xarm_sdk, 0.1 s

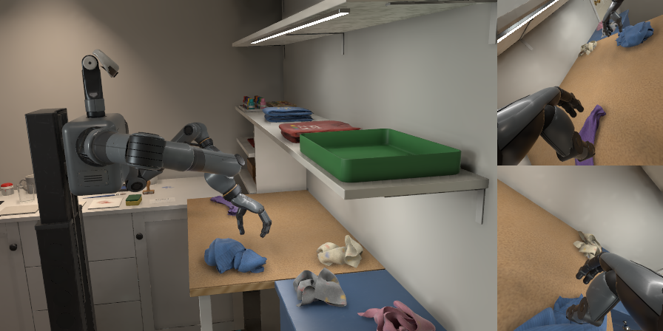R 550 -224 921, 0 1 -100, 97 -24 0, 54, tips 16 12 123, 27 81 125, 6 83 125, -16 80 121. L 475 295 987, 0 1 -100, -78 63 1, 60, tips 17 -9 123, 27 -85 125, 6 -85 124, -16 -85 121. Base. Camera 350 -1631 1463, 13 97 -22, 99 -15 -4
right.set_servo_cartesian([549.8, -223.5, 921.5, -179.7, -0.4, 76.2])
right.set_gripper_position(475)
right.move_thumb(15.9, 11.6, 123.5)
right.move_index(26.6, 80.9, 125.5)
right.move_middle(5.6, 82.6, 125.3)
right.move_ring(-15.5, 79.9, 121.5)
left.set_servo_cartesian([474.5, 294.7, 987.4, 179.4, 0.3, -129.0])
left.set_gripper_position(531)
left.move_thumb(16.6, -8.6, 123.4)
left.move_index(27.0, -84.9, 124.7)
left.move_middle(5.6, -85.1, 124.5)
left.move_ring(-16.0, -84.7, 121.1)
base.move(0.0, 0.0, 0.0)

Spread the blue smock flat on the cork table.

right.set_servo_cartesian([553.2, -234.9, 912.3, -179.8, 0.2, 76.7])
right.set_gripper_position(522)
right.move_thumb(17.0, 9.6, 123.5)
right.move_index(26.7, 84.5, 125.2)
right.move_middle(5.6, 84.6, 124.9)
right.move_ring(-16.3, 84.7, 120.8)
left.set_gripper_position(534)
left.move_thumb(16.6, -8.3, 123.4)
left.move_index(27.1, -85.2, 124.7)
left.move_middle(5.6, -85.3, 124.5)
left.move_ring(-16.1, -84.9, 121.1)
base.move(0.1, 0.0, 0.0)
